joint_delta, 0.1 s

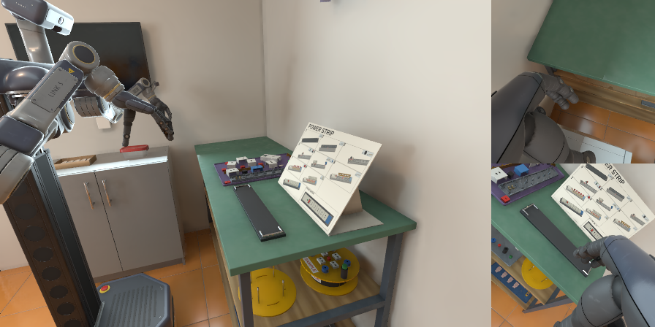R joints 85 81 -43 134 94 -100 35, 320 -258 314, 0 0 -100, 98 17 0, 96, tips 15 -12 123, 21 106 124, 4 106 125, -13 107 122, -28 104 102. L joints 85 81 -41 45 72 -102 2, 350 654 262, -2 -55 -83, -76 -53 37, 66, tips 15 -6 124, 24 -87 126, 6 -87 125, -10 -40 66, -22 -39 60. Torso joints 561. Base. Camera 392 -985 454, 27 91 -33, 95 -30 -6

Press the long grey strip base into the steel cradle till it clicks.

R504491493494493501486500t500500500 L499498499512499498510501t500500500i500500500m500499500r500500500l500500500 B516484485
